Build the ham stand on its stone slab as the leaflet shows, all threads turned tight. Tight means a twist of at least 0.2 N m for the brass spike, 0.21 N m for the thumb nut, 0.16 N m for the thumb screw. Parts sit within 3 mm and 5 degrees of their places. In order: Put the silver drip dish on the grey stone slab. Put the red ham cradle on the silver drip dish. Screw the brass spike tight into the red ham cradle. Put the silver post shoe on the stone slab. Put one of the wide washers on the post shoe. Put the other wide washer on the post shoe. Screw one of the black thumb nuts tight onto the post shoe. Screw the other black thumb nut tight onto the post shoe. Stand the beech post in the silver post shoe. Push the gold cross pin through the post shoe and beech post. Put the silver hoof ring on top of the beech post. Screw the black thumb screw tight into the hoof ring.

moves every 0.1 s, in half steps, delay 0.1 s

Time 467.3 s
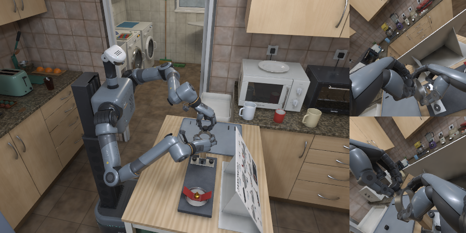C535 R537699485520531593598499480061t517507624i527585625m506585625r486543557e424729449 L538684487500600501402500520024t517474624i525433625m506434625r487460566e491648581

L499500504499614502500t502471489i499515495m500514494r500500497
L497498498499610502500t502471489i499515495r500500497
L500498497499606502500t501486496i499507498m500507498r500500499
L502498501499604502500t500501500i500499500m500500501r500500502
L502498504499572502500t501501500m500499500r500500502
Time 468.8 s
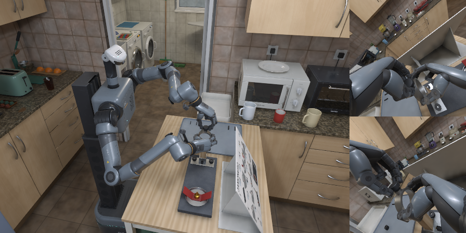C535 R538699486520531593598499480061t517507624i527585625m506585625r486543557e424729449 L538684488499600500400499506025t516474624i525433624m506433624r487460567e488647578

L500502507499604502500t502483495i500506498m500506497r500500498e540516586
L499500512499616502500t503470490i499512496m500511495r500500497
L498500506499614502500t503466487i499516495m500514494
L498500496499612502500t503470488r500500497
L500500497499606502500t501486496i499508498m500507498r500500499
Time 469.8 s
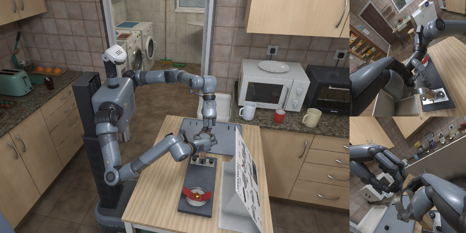C535 R538699486520531593598499480061t517507624i527585625m506585625r486543557e424729449 L538685489500600500489500599025t517474623i526431624m506433624r487459565e496658588

L498500499501394498500
L500500497501390498500i500501500m500499500
L499500494500386500500t500498500i500501500m500501500r500500502
L501500496501384498500t500495500i500504500m500504500e461468419
L502500497501388498500t500496500i500504500
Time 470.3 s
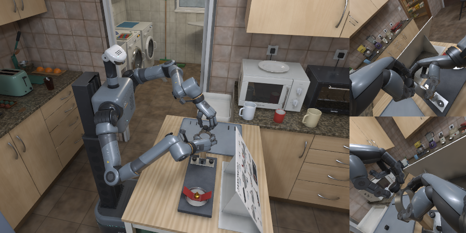C535 R538699486520531593598499480061t516507624i527585625m506585625r486543557e424729449 L538684488499600500411499546027t517475623i526430624m506431624r487460565e493648588

L501498498501460498500t500501500i500504500m500504500
L500500500501552498500t502495499i500501500m500501500
L501500508500604500500t503482495i500506498m500506497r500500498e538510585
L501500513499616502500t503470489i499512496m500511495r500500497
L499500504499616502500t503468487i499515495m500514494
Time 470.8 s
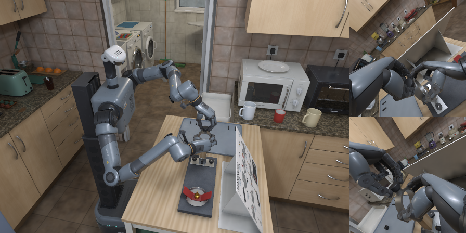C535 R537699486520531593598499480061t516507624i527585625m506585625r486543557e424729449 L538684488499600501409499541022t517472623i525433625m506435624r487459566e492647586

L498500496499610502500t503471488m500513494r500500497
L498498496497594500500t501486496i499507498m500507498r500500499
L500498500497574500500t500501500i500499500m500500501r500500502
L500500503500546500500t501502500m500499500r500500502
L499500502500520500500t501502500i500498500m500498499
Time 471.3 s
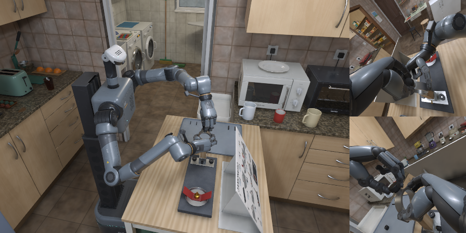C535 R537699486520531593598499480061t516507624i527585625m506585625r486543557e424729449 L538685489499600500477500597022t517472623i525432624m506434625r487460563e497657591

Lt500501500i500498500m500498499
Lt500502500i500497500m500497500
Li500499500
L502500501501474498500e499482516
L502498501501432498500t500502500m500499500r500500501
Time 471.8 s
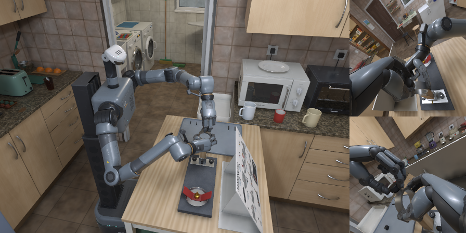C535 R538699486520531593598499480061t516507624i527585625m506585625r486543557e424729449 L538685489499600500485500599029t517475623i526429624m506430624r487459564e496658589

L499498502500406500500m500499500r500500502
L498500499500400500500t500502500
L500500497500398500500
L501500496500398500500e473464445
L501500496501398498500t500496500i500504500m500504500
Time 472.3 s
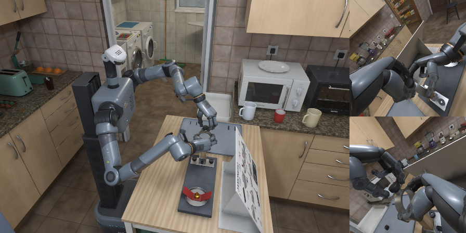C535 R538699486520531593598499480061t516507624i527585625m506585625r486543557e424729449 L538684489499600500419499559032t517477623i526429624m506429624r487459566e494649590

L502498497501398498500
L501500498500454500500t500496500i500504500m500504500
L498502499500542500500t500501500e516500536
Rt504535494i499481498m499483496 L500502507502598501500t501491498i500504499m500503499r500500499
L499502512499616502500t502478493i499510497m500509496r500500497
